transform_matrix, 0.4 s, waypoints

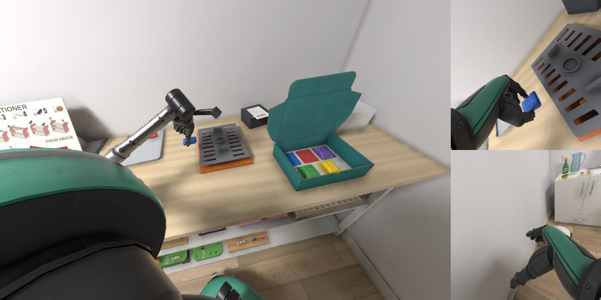R 354 -407 100, 65 -40 -64, -53 -85 -1, 96, tips 15 -12 123, 21 106 124, 4 106 125, -13 107 122, -28 104 102. L 397 486 111, -16 16 -97, -69 -72 0, 17, tips 15 -23 125, 15 -67 126, 6 -43 72, -10 -41 65, -21 -39 59. Base. Head 38 36. Camera 128 54 472, 55 49 -67, 61 -79 -8
right matrix: 0.545 -0.526 0.653 0.354 -0.342 -0.851 -0.400 -0.407 0.766 -0.006 -0.643 0.100; gripper: 0.096; thumb: 0.015 -0.012 0.123; index: 0.021 0.106 0.124; middle: 0.004 0.106 0.125; ring: -0.013 0.107 0.122; little: -0.028 0.104 0.102
left matrix: 0.706 -0.689 -0.165 0.397 -0.669 -0.725 0.163 0.486 -0.232 -0.005 -0.973 0.111; gripper: 0.017; thumb: 0.015 -0.023 0.125; index: 0.015 -0.067 0.126; middle: 0.006 -0.043 0.072; ring: -0.010 -0.041 0.065; little: -0.021 -0.039 0.059
base: 0.000 0.000 0.000
head: 0.657 0.629

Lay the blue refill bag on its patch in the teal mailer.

right matrix: 0.544 -0.525 0.654 0.354 -0.342 -0.851 -0.399 -0.407 0.766 -0.006 -0.643 0.100
left matrix: 0.705 -0.690 -0.163 0.420 -0.674 -0.723 0.151 0.390 -0.222 0.003 -0.975 0.121; gripper: 0.014; thumb: 0.015 -0.026 0.124; index: 0.015 -0.065 0.125; middle: 0.006 -0.044 0.073; little: -0.021 -0.039 0.058
base: 0.000 0.000 -0.001
head: 0.655 0.629
